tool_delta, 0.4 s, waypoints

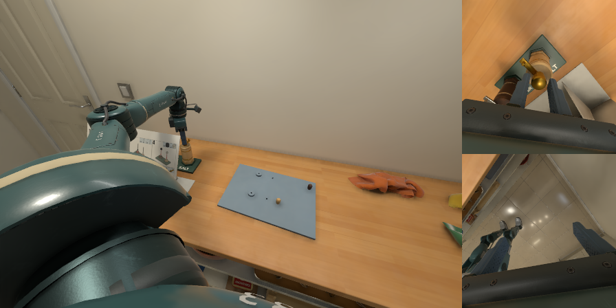R 636 192 -239, 0 100 0, 68 0 -73, 110. L -218 416 662, 0 100 1, 28 0 -96, 31. Base. Head 47 37. Camera 1445, 0 60 80, 100 0 0

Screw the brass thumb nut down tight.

R500500500 L500500500500500400500 B500500500 E496499
